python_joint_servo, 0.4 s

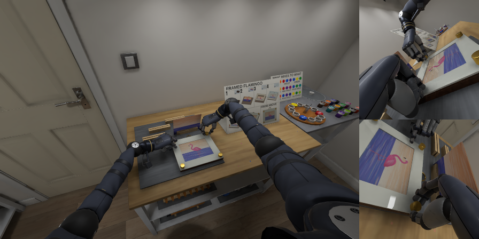R joints 52 33 -31 41 81 -84 -86, 616 -342 45, 0 0 -100, 24 97 0, 18, tips 15 31 124, 24 64 126, 6 62 125, -10 40 66, -22 39 60. L joints 37 2 -40 56 97 -47 -82, 573 -128 38, 13 -59 -80, -16 78 -60, 0, tips 21 -44 80, 17 -48 124, 6 -43 75, -10 -40 66, -22 -39 60. Torso joints 727. Base. Camera 127 -23 647, 72 -21 -66, -28 -96 0
right.servo_j([0.912, 0.577, -0.546, 0.720, 1.421, -1.459, -1.507])
right.gripper.move(0.018)
right.move_thumb(0.015, 0.031, 0.124)
right.move_index(0.024, 0.064, 0.126)
right.move_middle(0.006, 0.062, 0.125)
right.move_ring(-0.010, 0.040, 0.066)
right.move_little(-0.022, 0.039, 0.060)
left.servo_j([0.645, 0.031, -0.700, 0.972, 1.692, -0.829, -1.431])
left.gripper.move(0.000)
left.move_thumb(0.021, -0.044, 0.080)
left.move_index(0.017, -0.048, 0.124)
left.move_middle(0.006, -0.043, 0.075)
left.move_ring(-0.010, -0.040, 0.066)
left.move_little(-0.022, -0.039, 0.060)
torso.move(0.727)
base.move(0.000, 0.000, 0.000)

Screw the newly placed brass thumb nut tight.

right.servo_j([0.786, 0.640, -0.495, 0.938, 1.384, -1.303, -1.189])
right.gripper.move(0.000)
right.move_thumb(0.017, 0.051, 0.117)
right.move_index(0.023, 0.055, 0.122)
right.move_middle(0.006, 0.053, 0.121)
right.move_ring(-0.010, 0.040, 0.061)
right.move_little(-0.020, 0.040, 0.055)
left.servo_j([0.645, 0.020, -0.700, 0.927, 1.691, -0.832, -1.459])
left.move_index(0.019, -0.036, 0.120)
left.move_middle(0.006, -0.043, 0.074)
left.move_ring(-0.010, -0.040, 0.067)
left.move_little(-0.022, -0.039, 0.061)
